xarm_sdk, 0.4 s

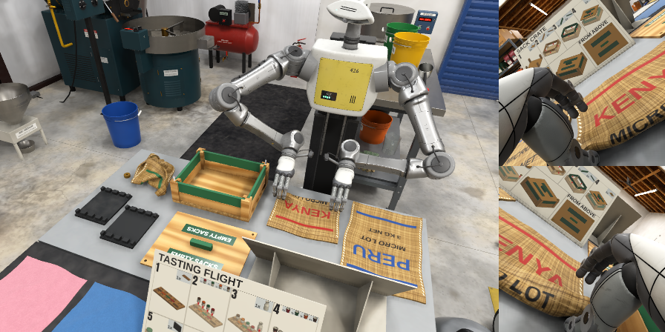R 542 -123 36, 42 1 -91, 91 1 42, 57, tips 13 14 134, 25 87 136, 6 87 135, -12 86 131. L 536 79 37, 42 0 -91, -91 -2 -42, 56, tips 13 -15 134, 25 -87 135, 6 -87 135, -12 -87 131. Base. Camera 1537 58 918, -76 -25 -60, -33 94 2
right.set_servo_cartesian([541.8, -122.6, 36.1, 155.3, 0.0, 90.8])
right.set_gripper_position(468)
right.move_thumb(12.6, 14.0, 134.1)
right.move_index(24.8, 87.4, 135.7)
right.move_middle(6.4, 87.1, 135.3)
right.move_ring(-11.7, 86.3, 131.0)
left.set_servo_cartesian([536.0, 79.1, 36.9, -155.1, -0.1, -89.1])
left.set_gripper_position(458)
left.move_thumb(12.7, -14.7, 133.7)
left.move_index(24.8, -87.0, 134.7)
left.move_middle(6.3, -86.7, 135.1)
left.move_ring(-11.6, -86.8, 131.0)
base.move(0.0, 0.0, 0.0)

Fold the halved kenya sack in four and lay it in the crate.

right.set_servo_cartesian([537.7, -122.1, 38.5, 155.3, 0.0, 90.9])
right.set_gripper_position(449)
right.move_thumb(12.6, 15.4, 134.1)
right.move_index(24.8, 85.9, 135.3)
right.move_middle(6.4, 86.8, 135.4)
right.move_ring(-11.8, 86.0, 131.7)
left.set_servo_cartesian([531.5, 78.9, 39.4, -155.2, -0.1, -89.1])
left.set_gripper_position(451)
left.move_thumb(12.8, -15.1, 133.7)
left.move_index(24.8, -86.0, 135.8)
left.move_middle(6.2, -86.3, 135.5)
left.move_ring(-11.5, -87.1, 130.9)
base.move(0.1, 0.2, 0.0)
